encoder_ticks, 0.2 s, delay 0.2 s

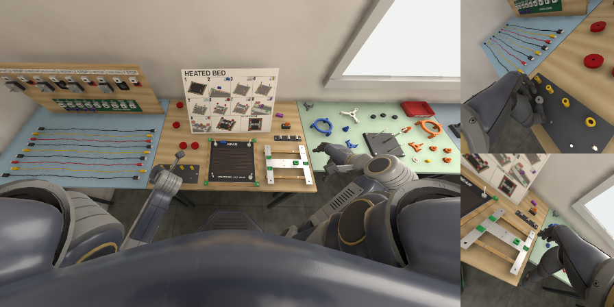R joints 30 -3 18 129 28 -98 -37, 323 -341 151, 0 0 -100, 100 0 0, 96, tips 15 -12 123, 21 106 124, 4 106 125, -13 107 122, -28 104 102. L joints -30 -28 15 115 -30 -75 93, 326 276 16, 18 -8 -98, -40 -92 0, 14, tips 17 -26 106, 17 -67 108, 6 -43 74, -10 -40 66, -22 -39 60. Torso joints 664. Base. Head 0 63. Camera 94 0 685, 45 0 -89, 0 -100 0
2392,2012,2251,3517,2363,931,1627,96,15,-12,123,21,106,124,4,106,125,-13,107,122,-28,104,102,1701,1732,2216,3355,1706,1191,3105,14,17,-26,106,17,-67,108,6,-43,74,-10,-40,66,-22,-39,60,664,0,0,2048,2047,2764

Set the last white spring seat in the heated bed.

2392,2012,2250,3517,2362,931,1628,96,15,-12,123,21,106,124,4,106,125,-13,107,122,-28,104,102,1703,1730,2211,3318,1699,1227,3124,14,17,-26,106,17,-67,108,6,-43,74,-10,-41,66,-21,-39,60,664,0,0,2048,2048,2763
